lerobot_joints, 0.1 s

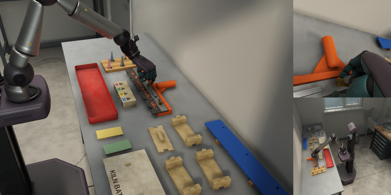R joints -3 28 -4 99 -44 30 73, 602 -64 900, 0 0 -100, 77 -64 0, 18, tips 15 24 124, 15 70 125, 6 43 75, -10 40 66, -22 39 59. Torso joints 591. Base. Camera 201 -1131 1578, 29 77 -56, 94 -34 1
{"j1.pos": -2.6, "j2.pos": 27.7, "j3.pos": -4.0, "j4.pos": 99.0, "j5.pos": -43.5, "j6.pos": 30.5, "j7.pos": 73.4, "grip.pos": 18, "thumb_x.pos": 15.1, "thumb_y.pos": 24.0, "thumb_z.pos": 124.0, "index_x.pos": 15.0, "index_y.pos": 69.7, "index_z.pos": 125.2, "middle_x.pos": 6.3, "middle_y.pos": 43.4, "middle_z.pos": 74.6, "ring_x.pos": -10.2, "ring_y.pos": 40.3, "ring_z.pos": 65.9, "little_x.pos": -21.8, "little_y.pos": 38.9, "little_z.pos": 59.3, "t1.pos": 591.1, "forward.pos": 0.0, "left.pos": 0.0, "turn_left.pos": 0.0}

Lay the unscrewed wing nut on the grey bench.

{"j1.pos": 1.2, "j2.pos": 27.2, "j3.pos": -2.9, "j4.pos": 99.9, "j5.pos": -43.8, "j6.pos": 28.9, "j7.pos": 71.6, "grip.pos": 14, "thumb_x.pos": 15.0, "thumb_y.pos": 26.4, "thumb_z.pos": 124.0, "index_x.pos": 15.0, "index_y.pos": 65.8, "index_z.pos": 125.2, "middle_x.pos": 6.3, "middle_y.pos": 43.4, "middle_z.pos": 74.8, "ring_x.pos": -10.2, "ring_y.pos": 40.5, "ring_z.pos": 65.6, "little_x.pos": -21.5, "little_y.pos": 38.9, "little_z.pos": 59.3, "t1.pos": 591.1, "forward.pos": 0.0, "left.pos": 0.0, "turn_left.pos": 0.0}
